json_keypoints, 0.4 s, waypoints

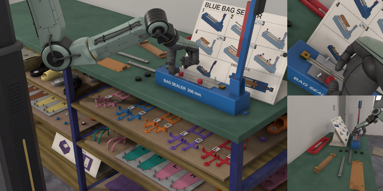R 465 -253 80, 5 0 -100, 100 -1 5, 13, tips 22 34 129, 23 79 130, 8 53 90, -13 48 80. Base. Camera -673 -1318 795, 59 66 -46, 73 -68 -5
{"arm": {"points": [458.9, -252.7, 200.1, 448.8, -252.7, 79.4, 482.0, -252.9, 81.2], "thumb": [22.3, 33.6, 129.0], "index": [23.4, 79.4, 130.5], "middle": [8.3, 52.5, 89.5], "ring": [-13.5, 48.3, 80.2]}, "base": [0.0, 0.0, 0.000]}

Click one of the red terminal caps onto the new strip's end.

{"arm": {"points": [458.3, -252.7, 188.3, 448.0, -252.7, 67.6, 481.6, -252.9, 69.4], "thumb": [22.2, 33.6, 129.0], "index": [23.4, 79.7, 130.5], "middle": [7.6, 52.6, 89.8], "ring": [-13.5, 48.3, 80.3]}, "base": [0.1, 0.0, 0.000]}
